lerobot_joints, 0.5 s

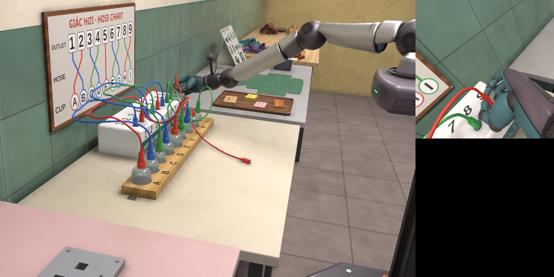R joints 32 96 33 35 -42 -15 75, 869 -242 129, 80 45 -41, 49 -87 1, 2, tips 15 34 107, 18 58 107, 6 46 62, -10 44 55, -22 42 50. Torso joints 794. Base. Camera 368 1385 566, 19 -92 -35, -97 -23 6
{"j1.pos": 32.2, "j2.pos": 95.7, "j3.pos": 33.0, "j4.pos": 34.6, "j5.pos": -41.8, "j6.pos": -15.1, "j7.pos": 75.3, "grip.pos": 2, "thumb_x.pos": 15.2, "thumb_y.pos": 34.3, "thumb_z.pos": 106.6, "index_x.pos": 18.5, "index_y.pos": 57.7, "index_z.pos": 107.2, "middle_x.pos": 6.2, "middle_y.pos": 45.5, "middle_z.pos": 61.8, "ring_x.pos": -10.0, "ring_y.pos": 43.7, "ring_z.pos": 55.0, "little_x.pos": -21.9, "little_y.pos": 42.0, "little_z.pos": 50.0, "t1.pos": 794.0, "forward.pos": 0.0, "left.pos": 0.0, "turn_left.pos": 0.0}

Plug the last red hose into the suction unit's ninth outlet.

{"j1.pos": 32.2, "j2.pos": 96.2, "j3.pos": 33.7, "j4.pos": 33.6, "j5.pos": -43.5, "j6.pos": -14.6, "j7.pos": 76.4, "grip.pos": 0, "thumb_x.pos": 18.2, "thumb_y.pos": 50.3, "thumb_z.pos": 98.7, "index_x.pos": 21.7, "index_y.pos": 41.7, "index_z.pos": 95.8, "middle_x.pos": 6.2, "middle_y.pos": 45.5, "middle_z.pos": 62.8, "ring_x.pos": -10.7, "ring_y.pos": 43.5, "ring_z.pos": 55.2, "little_x.pos": -21.4, "little_y.pos": 41.3, "little_z.pos": 50.9, "t1.pos": 793.8, "forward.pos": 0.0, "left.pos": -0.1, "turn_left.pos": 0.0}
